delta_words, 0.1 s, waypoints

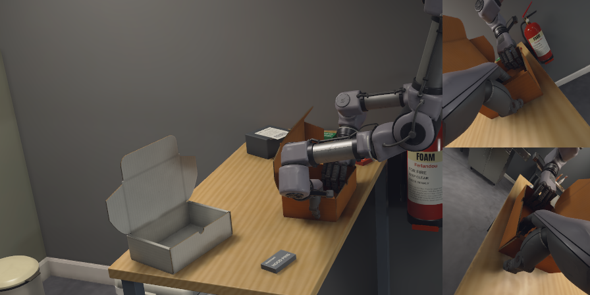R 287 799 1791, -3 100 -3, -53 -4 -85, 63, tips 15 7 125, 24 85 125, 5 86 125, -14 84 122, -36 85 109. L 180 791 1608, 12 96 26, -29 28 -91, 4, tips 16 -37 123, 21 -56 125, 5 -58 125, -12 -62 121, -32 -67 109. Base. Camera 1665, -4 34 94, 99 11 0

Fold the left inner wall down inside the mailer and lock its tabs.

R right 5 down 14 near 2 cw 1 tipright 1 close 16t501508500i500500500m500495502r500500500l500500500 L left 1 up 3 near 2 tipaway 0 close 4t504476489i499514494m500509497r500502499l498502500 B500500500
